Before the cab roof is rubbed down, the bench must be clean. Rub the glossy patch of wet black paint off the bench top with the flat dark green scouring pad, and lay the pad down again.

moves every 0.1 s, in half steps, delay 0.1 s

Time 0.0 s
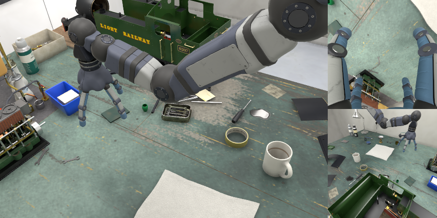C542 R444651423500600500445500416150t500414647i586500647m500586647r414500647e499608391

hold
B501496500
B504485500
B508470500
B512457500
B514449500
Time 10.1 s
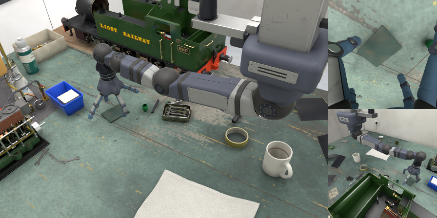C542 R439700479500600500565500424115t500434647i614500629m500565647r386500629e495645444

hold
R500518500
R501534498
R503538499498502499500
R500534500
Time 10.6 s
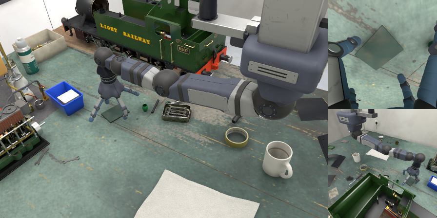C542 R439706479500600499565499424115t500434647i614500629m500565647r386500629e495647443

R498526499
R501522498
R500512500
hold
Rt500499500
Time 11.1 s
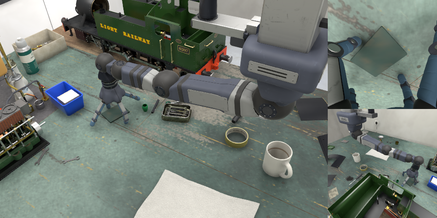C542 R439710479500600499565499424116t500435647i614500629m500566646r386500629e495648443

hold
Rt500501500m500497500
R500506500t500505500m500494500
R500508500t500508500m500491500
Rt500511500m500487500
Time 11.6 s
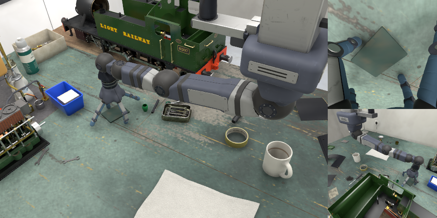C542 R438710479500600500565500424112t500437646i614500629m500565646r386500629e495647443

R503506499t500510500m500486501
Rt500508500m500486501
Rt500506500m500487501
Rt500505500m500487500
Rt500506500m500488499
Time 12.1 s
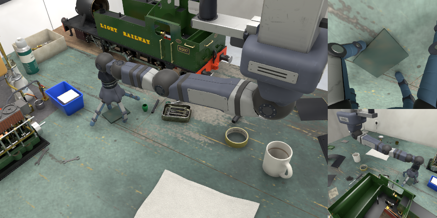C542 R439709479500600499565499424090t500447646i614500629m500553647r386500629e495647443

Rt500508500m500488497
Rt500511497m500489493
Rt500512494m500489490
Rt500511492m500489489
Rt500510490m500489493
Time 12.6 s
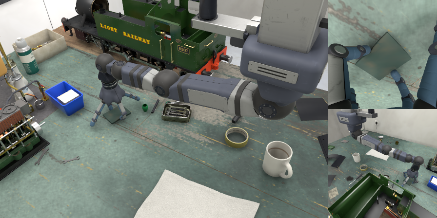C542 R439710479500600500565500424059t500460641i614500629m500535636r386500629e495647443

Rt500510491m500489496
Rt500510495m500489499
Rt500508498m500489499
Rt500506499m500489499
Rt500505499m500488499
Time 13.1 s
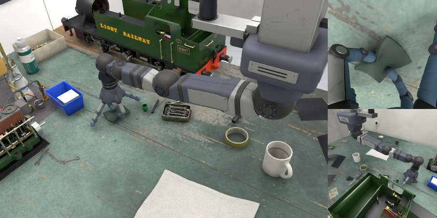C542 R439710479500600499565499424032t500473633i614500629m500521633r386500629e495647443

Rt500504500m500494500
Rt500504500m500495500
Rt500507500m500496500
Rt500509500m500496500
Rt500511500
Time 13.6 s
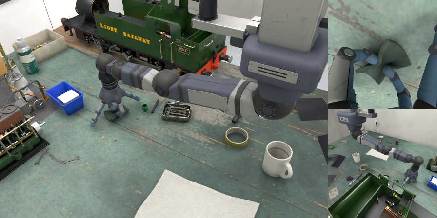C542 R439710479500600499565499424014t500482633i614500629m500512633r386500629e495647443

Rt500501499m500496498
Rt500503497i495500504m500490495r505500504
Rt500505495i494500505m500486492r506500505
Ri494500505m500488493r506500505
Ri494500505r506500505
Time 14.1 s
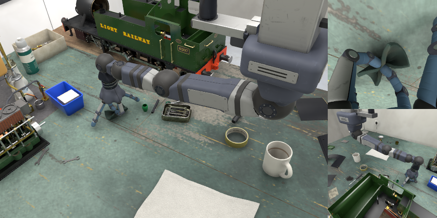C542 R439710479500600499565499424000t500487630i609500634m500503628r391500634e495647443

Ri494500505m500493496r506500505
Ri493500505r507500505
Rt500505498i493500504r507500504
Ri495500503m500494497
Rt500504498i494500503m500495497r505500503
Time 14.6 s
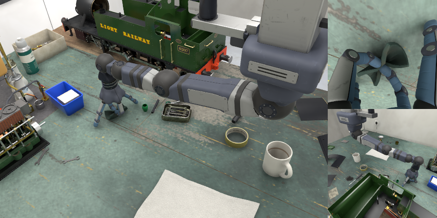C542 R439710479500600499565499424000t500487631i600500640m500503629r401500640e495647443

Rt500504498i493500504m500496498r507500504
Rt500503499m500497499r507500504
R501500498t500502500i496500502m500498500r504500502
R501490498t500501500i499500500m500499500r500500499
R501482498i504500498m500499500r496500497
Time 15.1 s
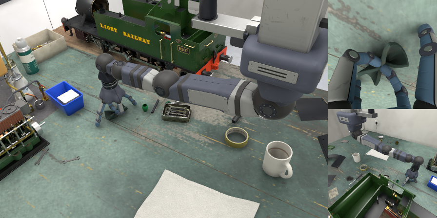C542 R439709479500600499565499424001t500487632i592500644m500504631r407500644e495648443

R503480499i508500495r492500496
R503482499t500501500i510500494m500499500r491500495
R503490499i509500494r491500495
Ri508500495m500499500r493500495
Ri506500496r494500496
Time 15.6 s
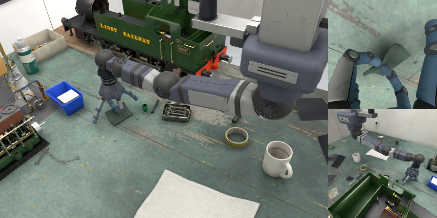C542 R439706479500600499565499424002t500486633i604500637m500504632r396500637e495649443

Ri505500497r495500496
Ri504500497m500499500r496500497
hold
R500496500i503500498r498500498
R500484500r498500498e500486500
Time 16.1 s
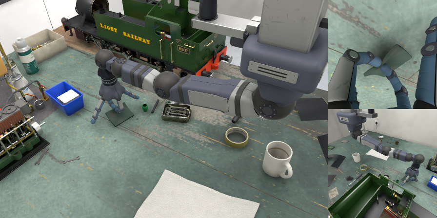C542 R439705479500600499565499424002t500486633i608500635m500505633r390500633e495649443

R500470500e500470500
R500456500e500460500
R500448500e500456500
R500456500e500460500
R500464500r499500500e500464500
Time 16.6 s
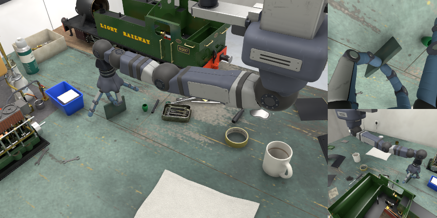C542 R439694479500600500565500424002t500487633i613500631m500505633r389500632e495639443

R500466500e500464500
R500468500e500466500
R500466500e500466500
R500468500r499500499e500468500
R500470500r499500499e500470500
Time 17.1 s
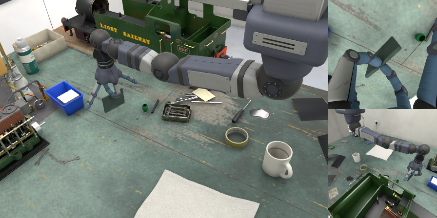C542 R439684479500600499565500424002t500487633i613500631m500505633r388500631e495629443

R500472500e503468499
R500482500r501500500e503472499
hold
hold
hold
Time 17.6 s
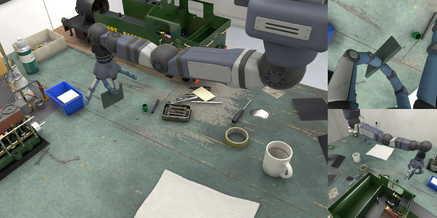C542 R439681479500600499565499424002t500487633i613500631m500505633r388500631e495624443

hold
hold
hold
hold
hold
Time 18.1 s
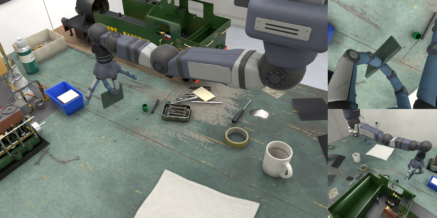C542 R439681479500600499565499424002t500487633i613500631m500505633r388500631e495624443

Rr499500500 B496498501
B488494504
B480489507
Rr501500501 B472485509
B465481511
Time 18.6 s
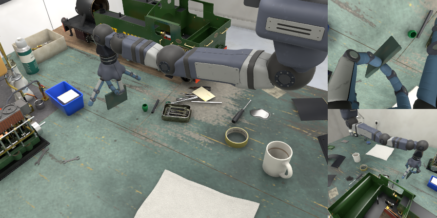C542 R447680476500600500566500425002t500487633i613500631m500505633r387500631e504624441

B459477514
B454473516
B449470517
B445469518
B443468519
